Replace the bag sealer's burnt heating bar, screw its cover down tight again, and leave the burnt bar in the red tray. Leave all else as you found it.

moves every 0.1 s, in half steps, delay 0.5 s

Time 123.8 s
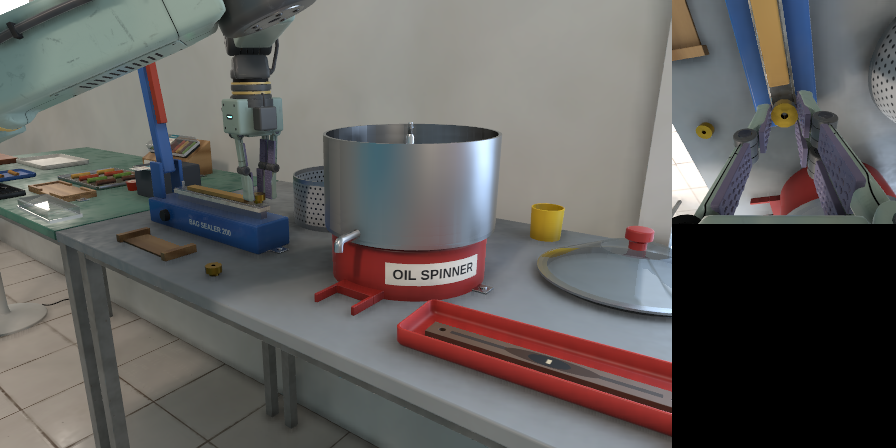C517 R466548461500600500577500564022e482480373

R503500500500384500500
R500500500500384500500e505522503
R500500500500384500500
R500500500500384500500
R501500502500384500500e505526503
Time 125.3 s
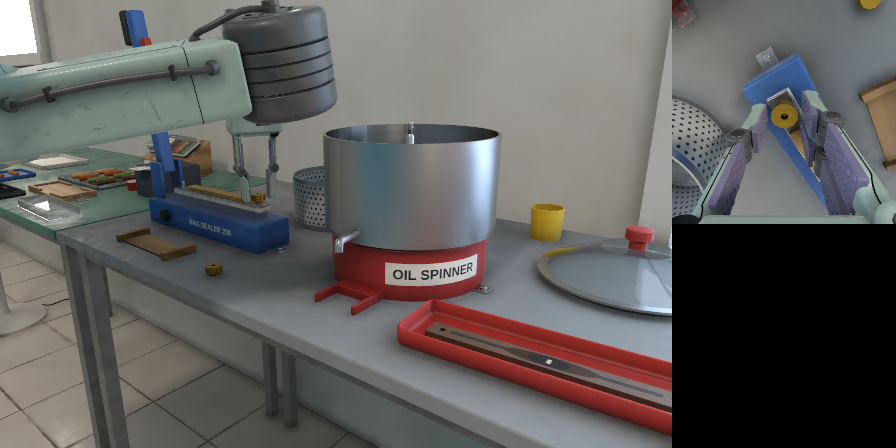C517 R466548461500600500410500457031e487500375

R500500500500384500500
R500500500500384500500e501514504
R500500500500384500500
R499498498500384500500e499486496
R499500498500384500500e499482493
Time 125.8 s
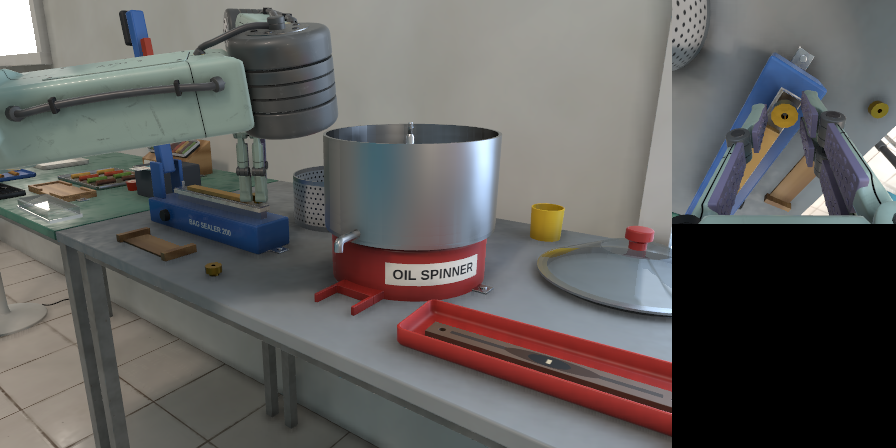C517 R466548461500600500494500400031e487502375

R500500500500392500469e500496497
R500502500500426500500
R500500500500474500500
R500498500500538500500
R500498500500590500500e499486496
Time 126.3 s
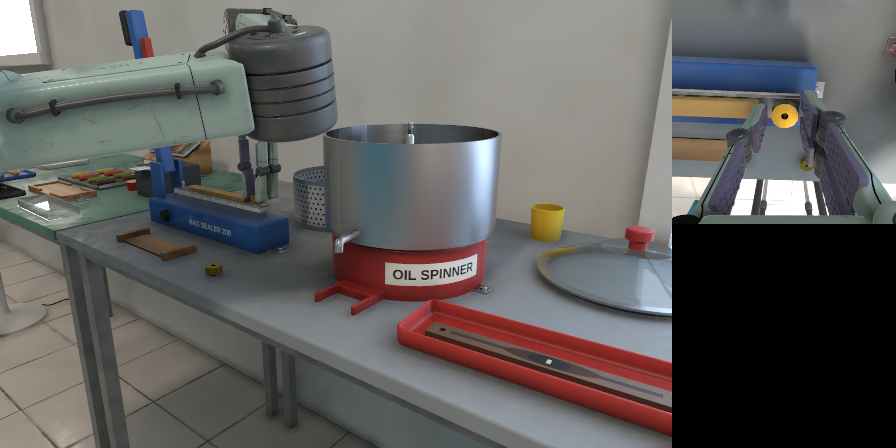C517 R466548461500600500585500447031e487503375

R500498500500612500500e498476494
R500498500500618500500
R500498500500618500500e498480494
R500498500500618500500e496474495
R500498500500618500500
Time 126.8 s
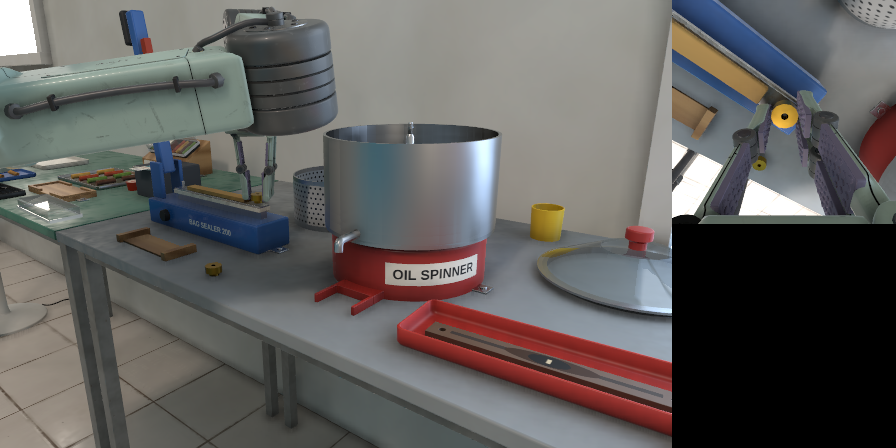C517 R466548461500600500599500485023e487503375

R500498500500620500500e495474497
R500498500500618500500
R500498500500616500500e493470495
R500498500500616500500
R500498500500616500500e492468497
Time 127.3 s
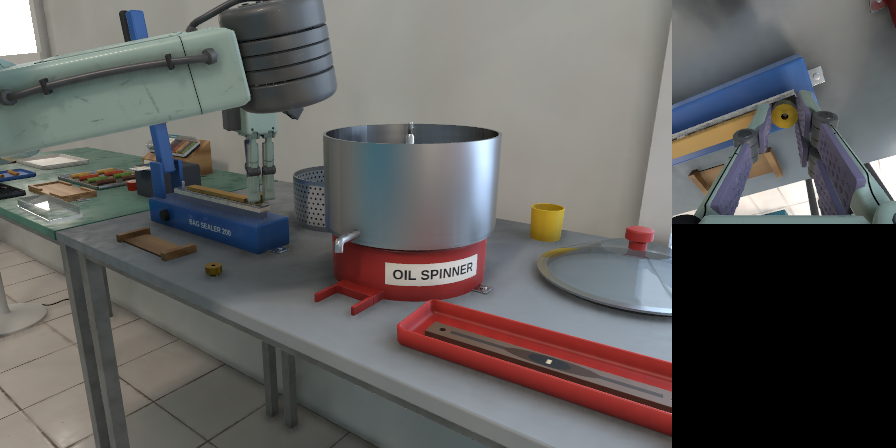C517 R466548461500600500537500407022e487497374

R500498500500616500500
R499500498500616500500e490468498
R499498498500616500500e497490500
R499498498500614500500
R499498498500618500500
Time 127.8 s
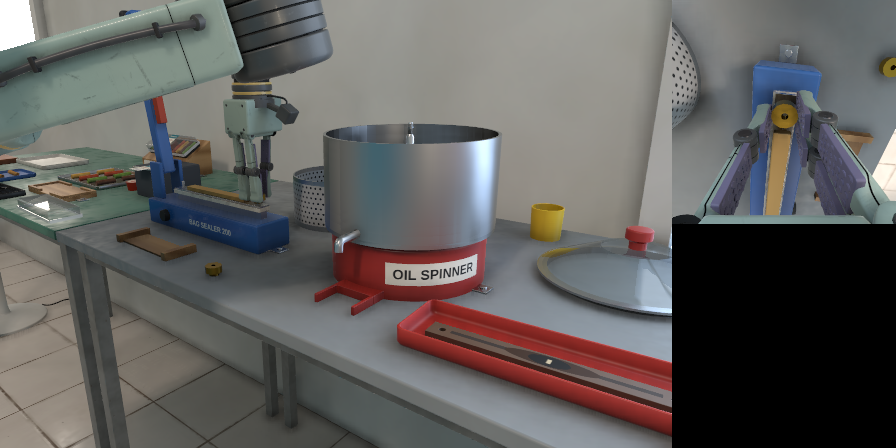C517 R466549461500600500435500424022e485490373

R500498500500618500500e501506502
R500498500500618500500
R498498501500618500500e502504499
R498498501500616500500e501504502
R498498501500618500500
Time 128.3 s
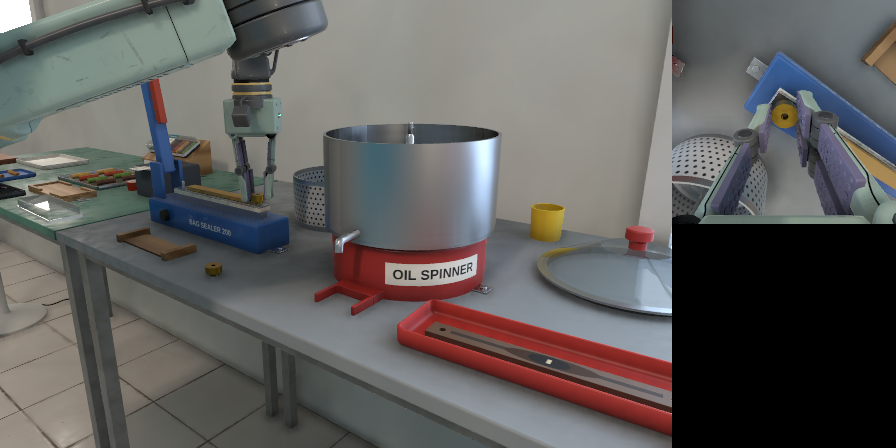C517 R466549461500600500402500520022e484485372

R500498500500614500500e500500500
R500498500500616500500
R498498501500616500500
R498500501500610500500
R498498501500568500500
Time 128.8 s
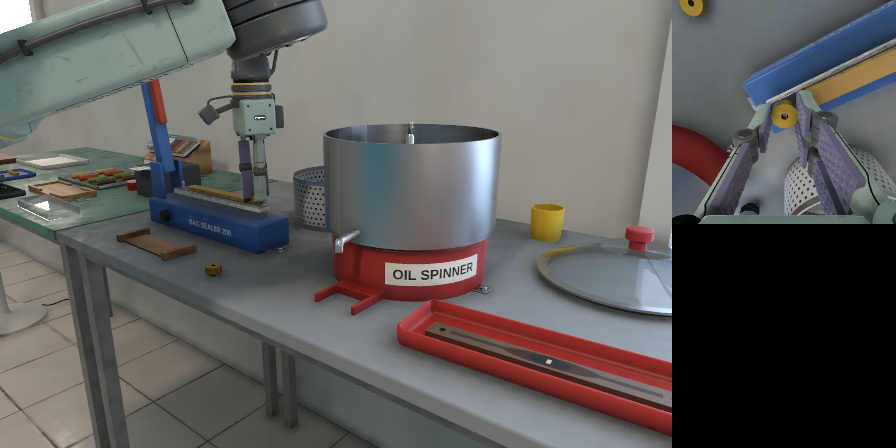C517 R466549461500600500472500596022e484486373

hold
R500498500500504500500
hold
hold
hold
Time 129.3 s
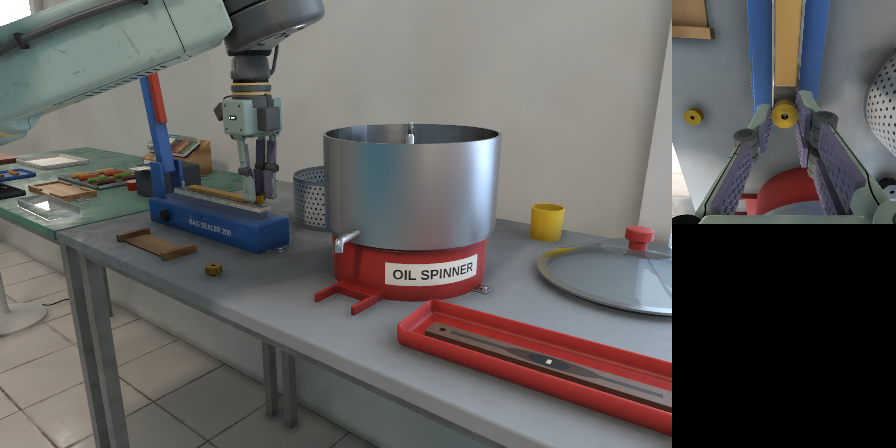C517 R466549461500600500570500572022e483483373

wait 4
R498496501500452500510
R500496500500404500509e508524501
R500498500500384500500
R500500500500386500500e510532502
R500500500500384500500
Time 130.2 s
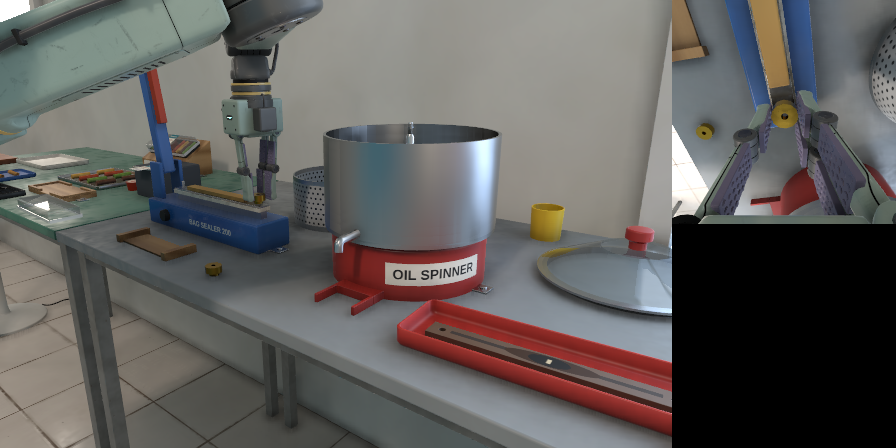C517 R466549461500600500577500564022e483482373

R500500500500382500500e507526502
R500500500500382500500
R500500500500384500500e504520505
R500502500500386500500
R500500500499384498500
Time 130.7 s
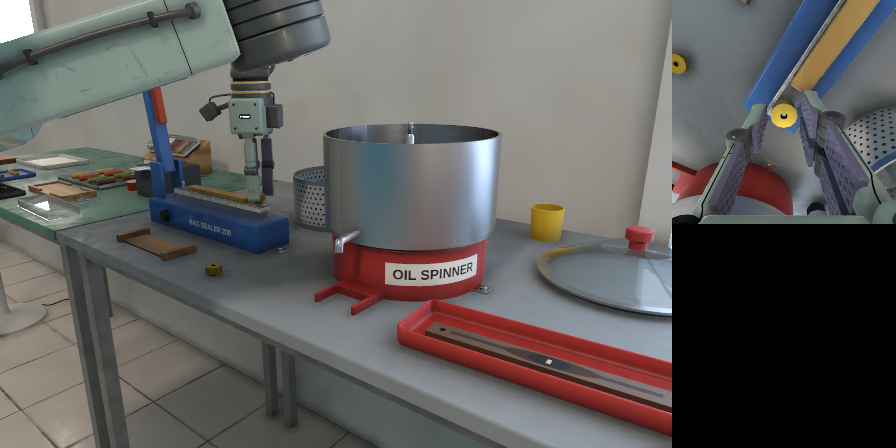C517 R466548461500600500502500600031e485488373

R500500500499382498500e504522505
R500500500500382500500
R500500500500384500500e503518503
R500500500500384500500
R500500500500382500500e501514504
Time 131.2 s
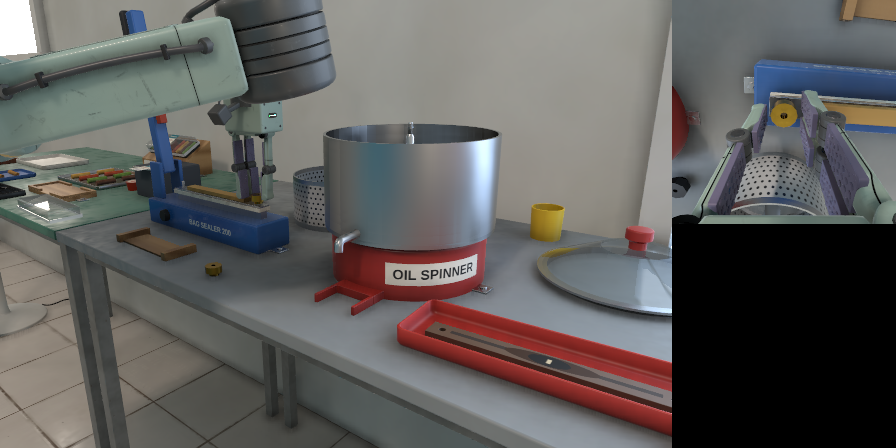C517 R466548461500600500414500550031e486495373

R500500500500384500500
R500500500500386500500e501510502
R500500500500384500500e497480500
R500500500500384500500e499484496
R500500500502384499500
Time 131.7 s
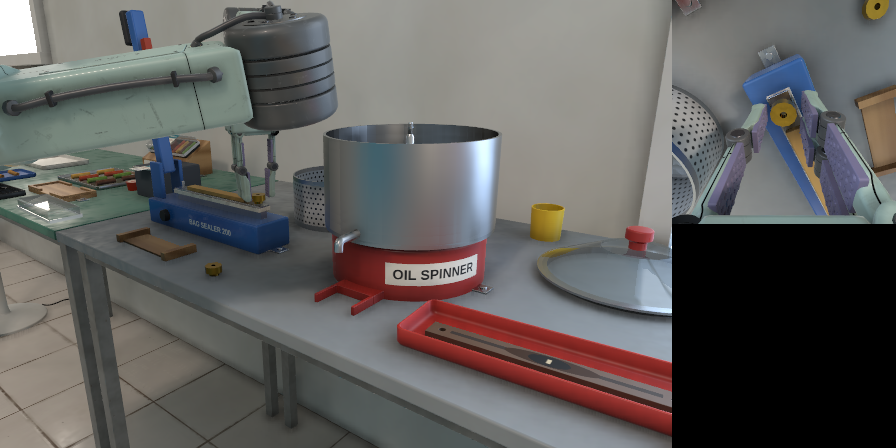C517 R466548461500600500415500447031e487501375

R500502500500384500500e501514504
R498500501500384500500e500500500
R500498500500384500500e497480497
R500500500500384500500e499488498
R500500500500386500500
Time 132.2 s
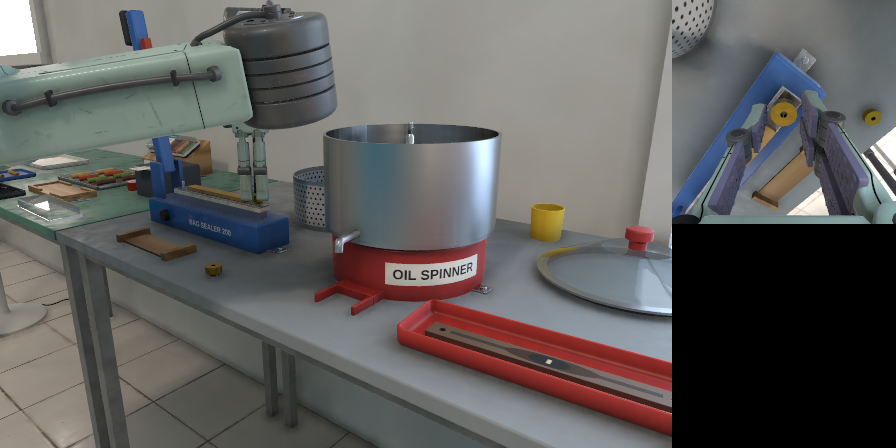C517 R466548461500600500505500400031e487501375

R500500500500392500469e503518500
R500500500500426500500
R499500498500474500500
R500502500500538500500
R500502500500588500500e499486496
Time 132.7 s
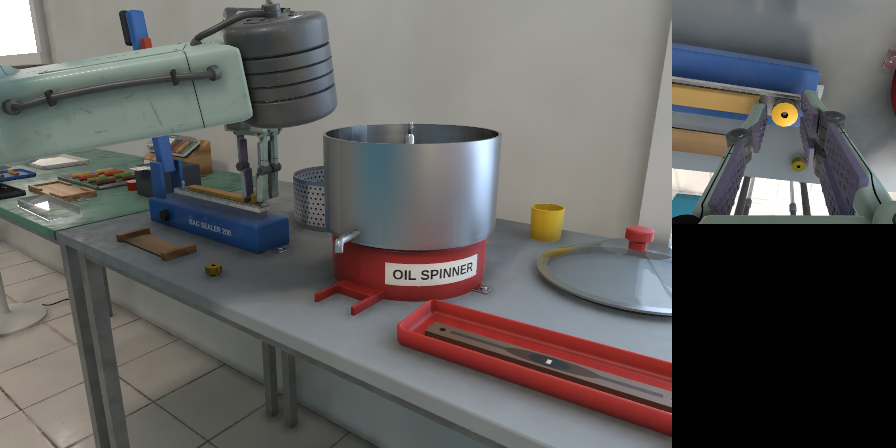C517 R466548461500600500590500456031e487501375

R500502500500614500500
R500502500500620500500e498478494
R500502500500618500500
R500502500500616500500e498480494
R500502500500616500500e496476495
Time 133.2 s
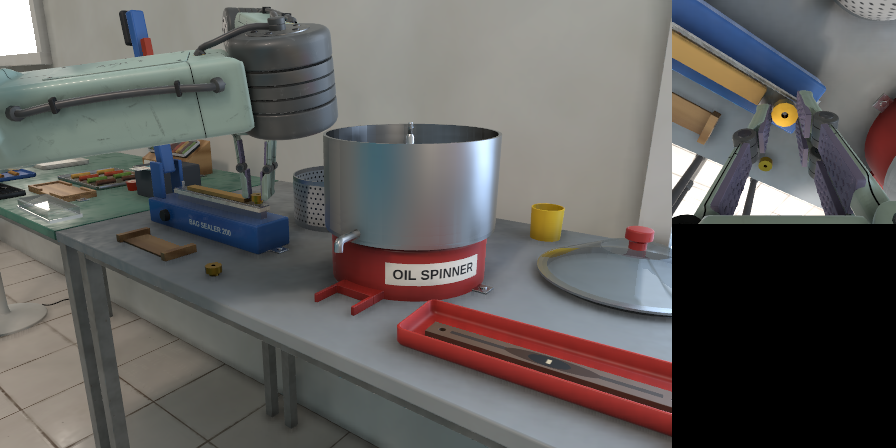C517 R466548461500600500597500477023e488504375

R500502500500618500500
R499502498500616500500e496478495
R499502498500618500500e495472494
R499502498500616500500
R499502498500616500500e495476494
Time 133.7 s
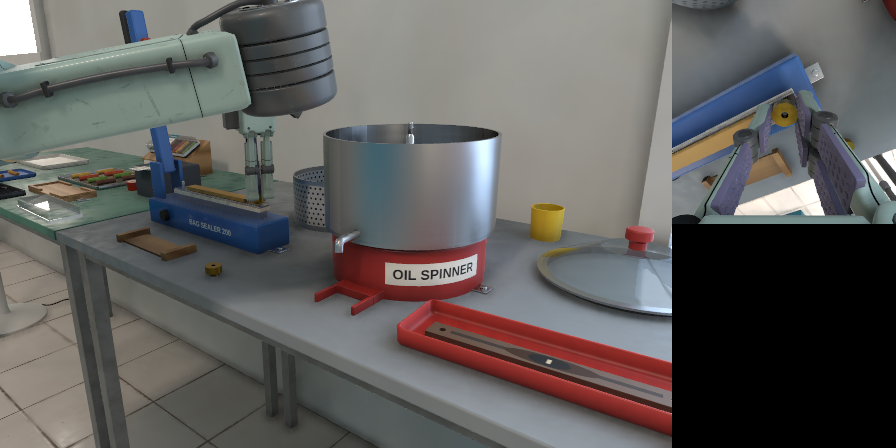C517 R466548461500600500526500403022e487498374

R499502498500618500500e492468497
R499502498500618500500
R499502498500618500500e490468498
R499502498500618500500e496486498
R497502500500618500500
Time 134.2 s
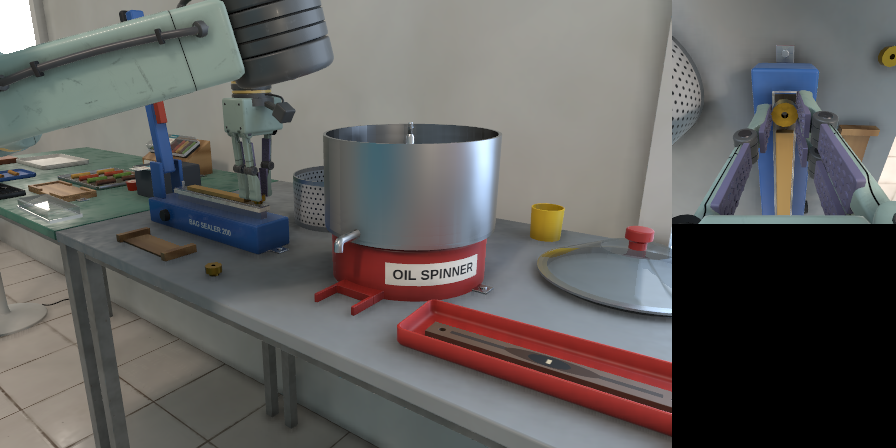C517 R466548461500600500428500431022e486492373

R497502500500616500500
R497502500501616502500e503508497
R497502500501618502500
R497502500500616500500e503508500
R497502500500616500500e503510500
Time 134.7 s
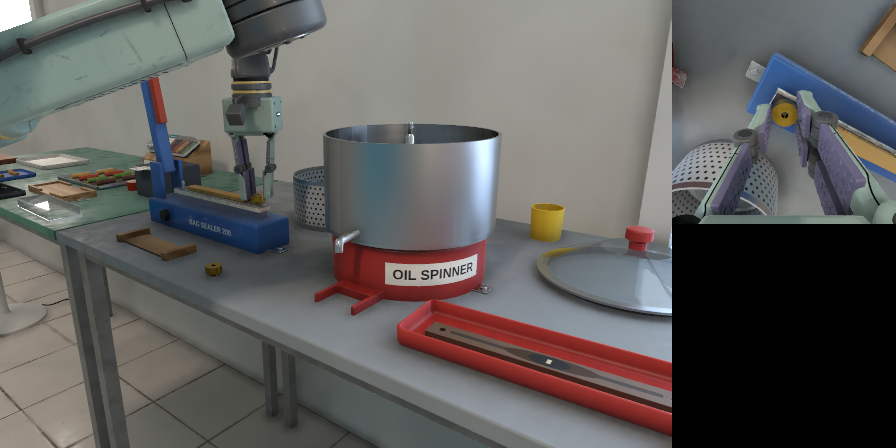C517 R466548461500600500405500531022e484485373

R498502501501618502500
R498502501501616502500e500500500
R498502501500616500500e502502499
R498502501500610500500
R498502501500570500500
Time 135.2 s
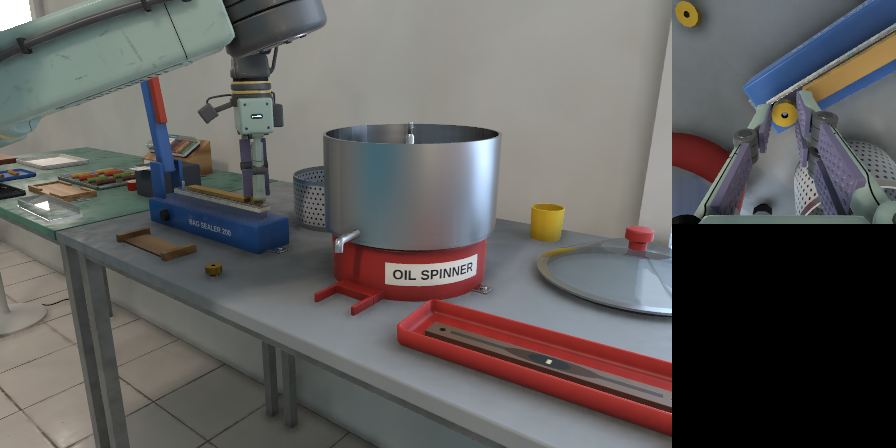C517 R466548461501600500482500598022e484485373

hold
hold
hold
R500500500500452500510
R500500500500404500509e508526501
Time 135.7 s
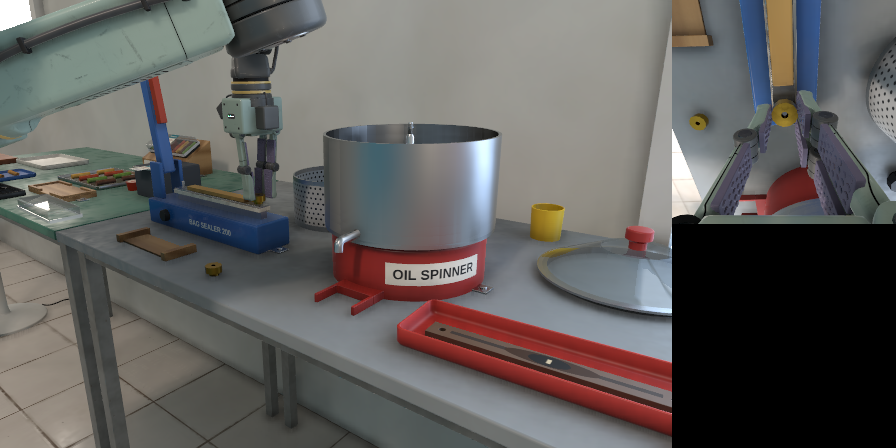C517 R466548461500600500574500568022e484485373

R500500500500384500500
R500498500500384500500e507524502
R500500500500384500500
R500500500500382500500
R500500500500384500500e505526503
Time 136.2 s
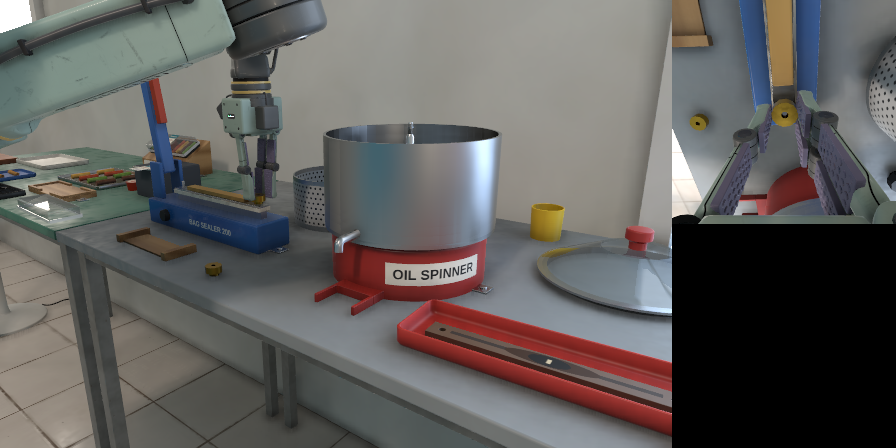C517 R466548461500600500560500580024e484485373

R501500502500386500500
R501500502500382500500e504520505
R500500500500382500500
R500500500500382500500e503518503
R500500500500384500500
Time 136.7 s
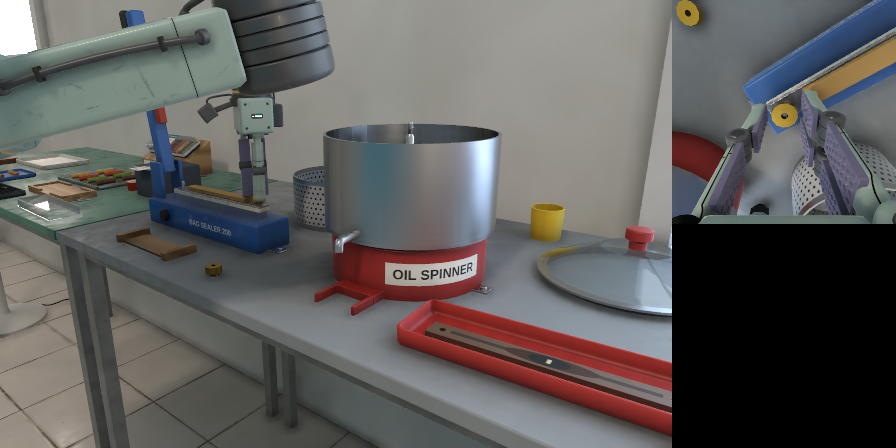C517 R466548461500600500460500592031e486494373

R500500500500384500500e501514504
R500500500500382500500
R500500500500384500500
R498500501500382500500e500496500
R500502500500386500500e497476497
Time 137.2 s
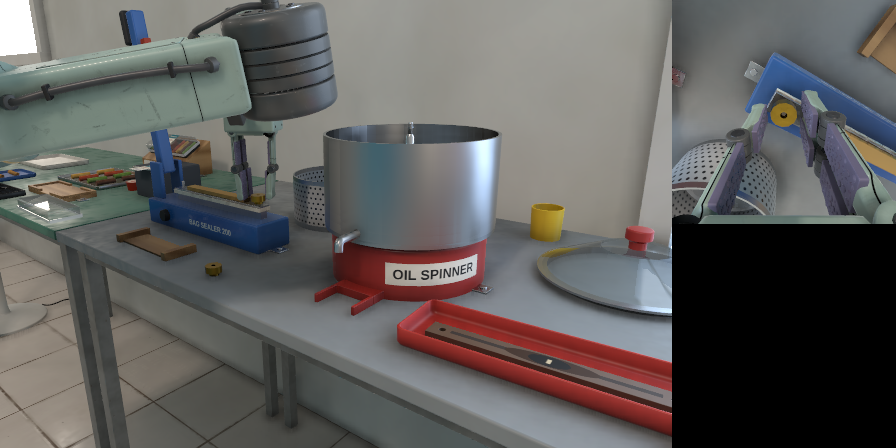C517 R466548461500600500400500509031e487499374

R500500500502386499500
R500500500502382499500e501512502
R500500500500382500500
R500500500500384500500e500496497
R500502500500384500500e497480497
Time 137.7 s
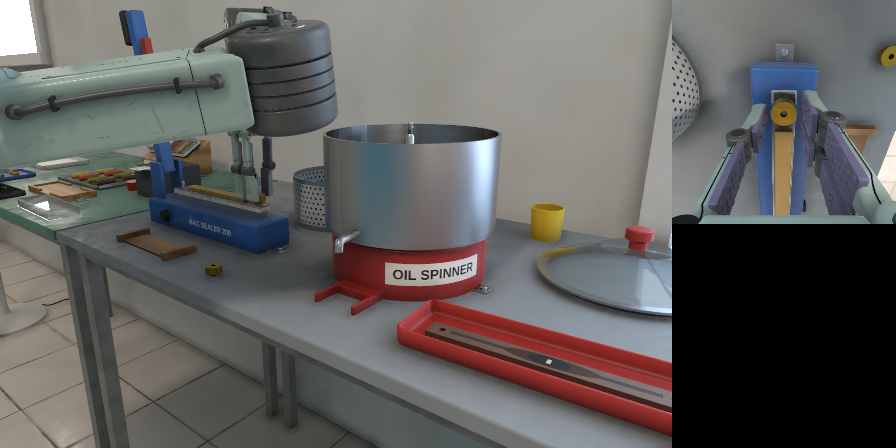C517 R466548461500600500444499417031e487503375

R500500500500382500500e499488498
R500498500500384500500
R500500500500384500500e501514504
R499500498500390500469
R499500498500430500500
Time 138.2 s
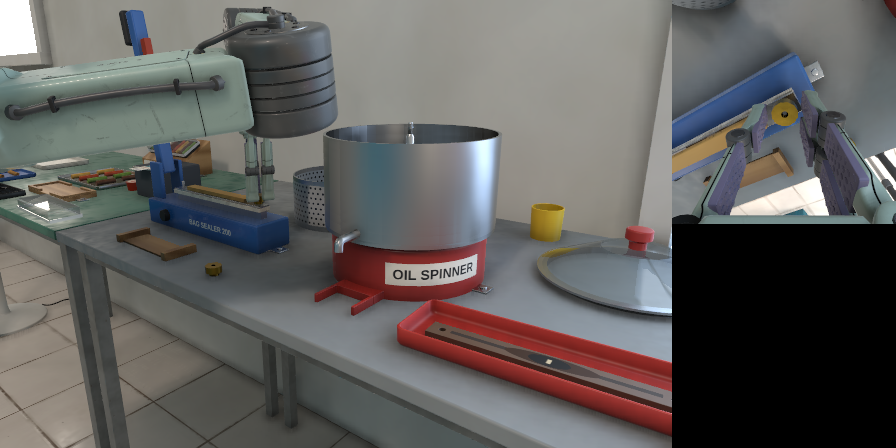C517 R466548461500600500546500411031e487503375

R500500500500474500500
R501500502500538500500e498490501
R498500501500588500500
R500500500500610500500e499484496
R501500502500618500500
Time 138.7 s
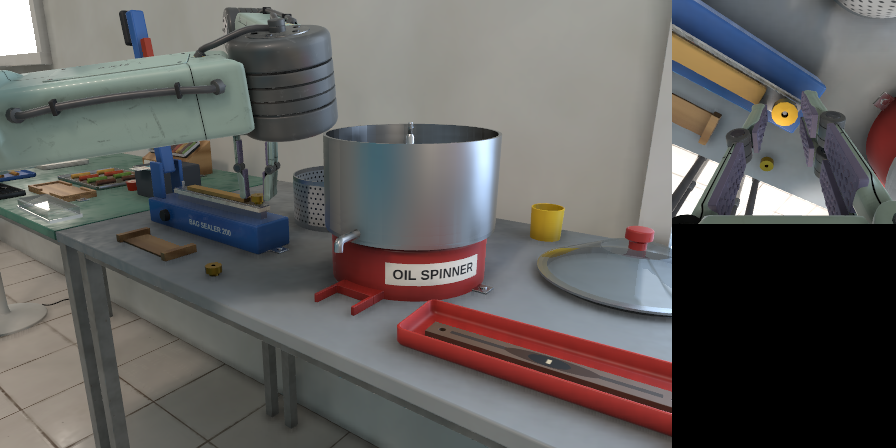C517 R466548461500600500600500491030e488504375

R501500502500618500500e497478497
R501500502500618500500
R500500500500618500500e496474495
R500500500500616500500
R502500499500618500500e496476495
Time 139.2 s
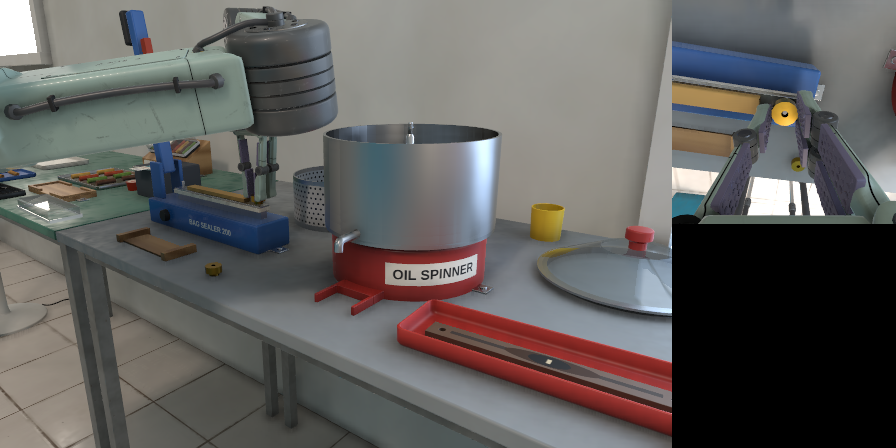C517 R466548461500600500579500439022e487503375

R502500499500618500500
R502500499499618498500e495474497
R499500498499618498500
R499500498500616500500e493472498
R499500498500616500500
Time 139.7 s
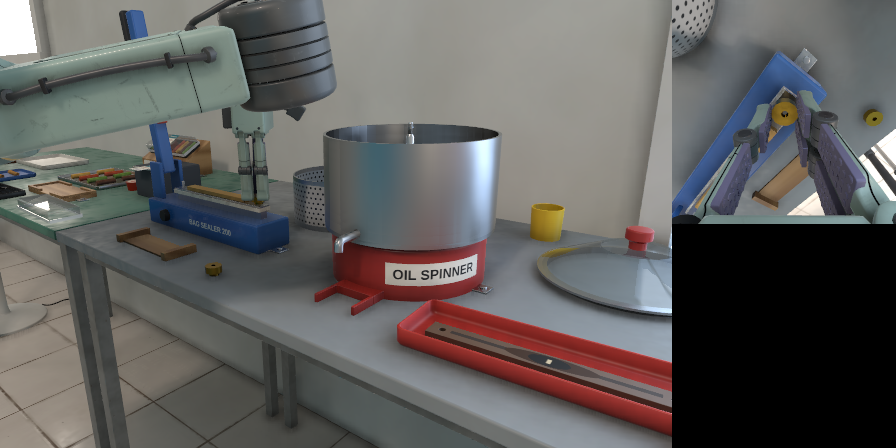C517 R466548461500600500484500401022e487497374

R499500498500618500500e492468497
R499500498498618501500e489464496
R499500498498616501500e493478498
R497500497500618500500e502504499
R497500497500618500500
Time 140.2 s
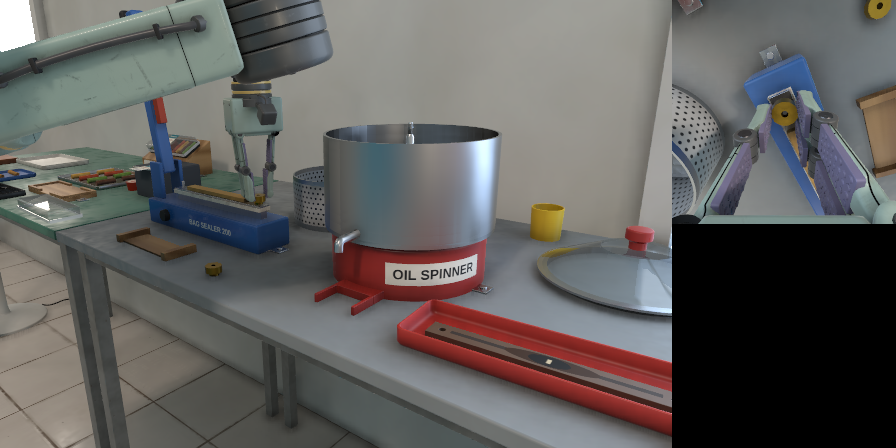C517 R466548462500600500406500467022e485491373

R496500498501616502500e502504499
R497500500500616503500
R497500500500614503500
R497500500501616502500e501506502
R497500500500616500500
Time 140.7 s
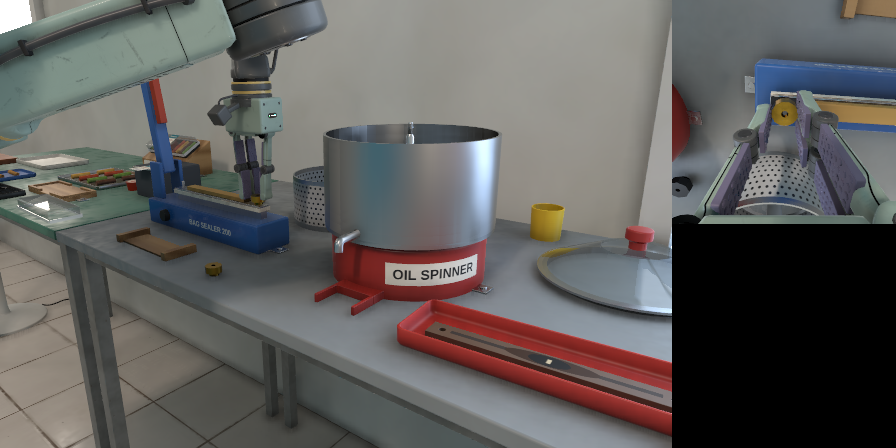C517 R466548461501600500426500568022e484486373

R497500500500616500500
R497500500500610500500
R498500501500568500500
R498500501500526500500
hold
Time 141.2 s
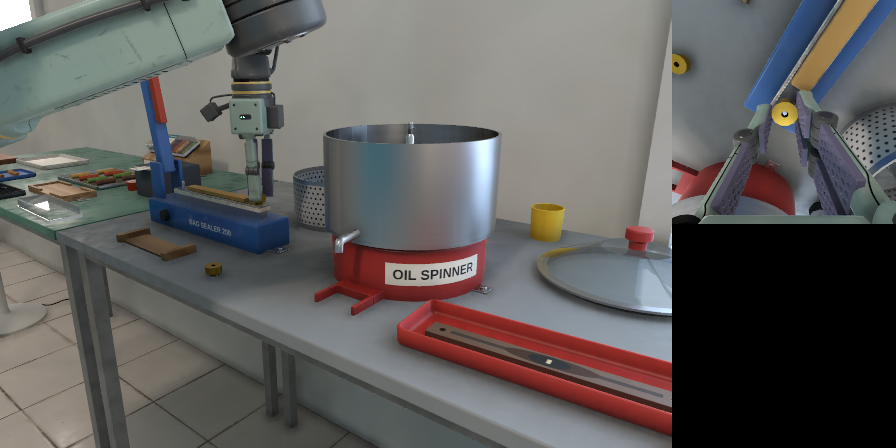C517 R466548461500600500524500597022e484485373

hold
R498500501500452500510e504510499
R498500501500404500509
R498500501501384502500e510530499
R500500500501380502500
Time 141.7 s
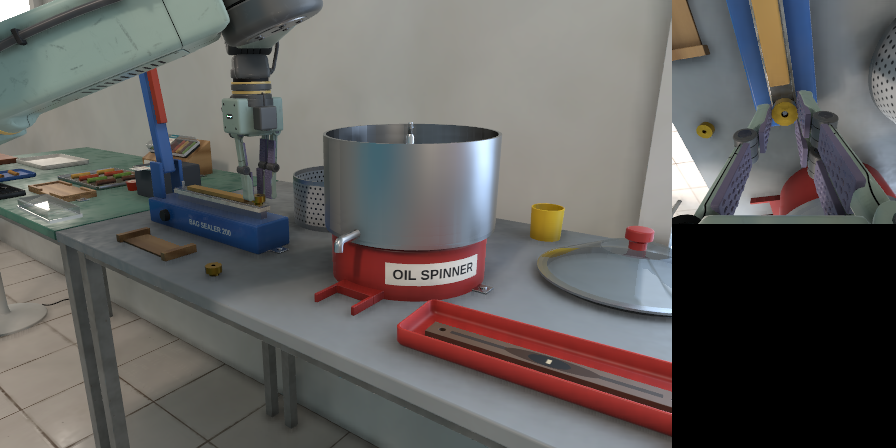C517 R466548461500600500577500564022e483482373

R502500499500382500500
R501500502500382500500e508530503
R501500502500384500500
R500500500502382499500e505524503
R500500500500382500500
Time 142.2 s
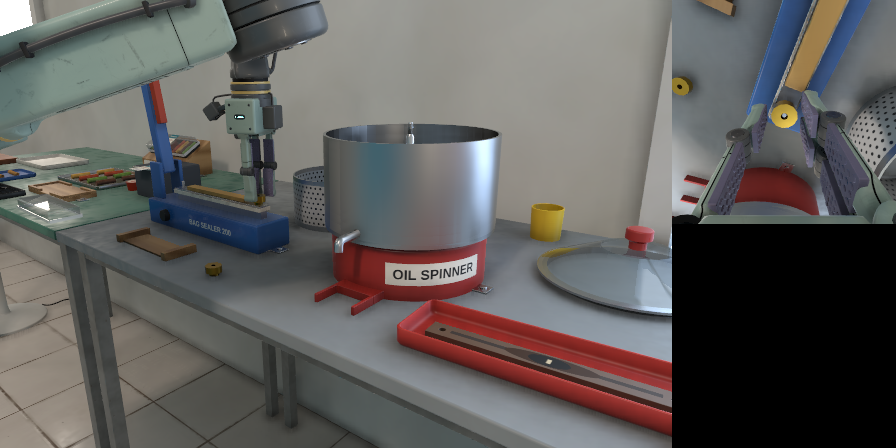C517 R466548461500600500522500598031e484486373

R500500500499380498500e504520505
R500500500500384500500
R500500500500384500500e503518503
R501500502500382500500
R500500500502382499500e501514504
